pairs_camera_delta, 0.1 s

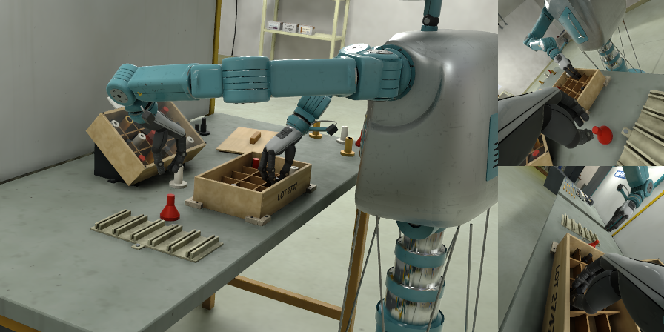R 69 35 1779, -10 96 28, -84 7 -54, 12, tips 15 32 124, 24 58 125, 6 60 125. L -185 2 1581, -8 95 30, -74 15 -66, 15, tips 15 -31 125, 23 -62 125, 7 -62 125. Base. Camera 628, 8 -95 -30

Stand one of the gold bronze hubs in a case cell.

R: position x=+0 y=-4 z=-1 grip=+1 thumb thumb_x=+0 thumb_y=+0 thumb_z=+0 index index_x=+0 index_y=+2 index_z=+0 middle middle_x=+0 middle_y=+0 middle_z=+0 | L: position x=+0 y=+0 z=+0 grip=+1 thumb thumb_x=+0 thumb_y=+0 thumb_z=+0 index index_x=+0 index_y=+0 index_z=-1 middle middle_x=+0 middle_y=+0 middle_z=+0 | base forward=+0 left=+0 turn_left=+0.0
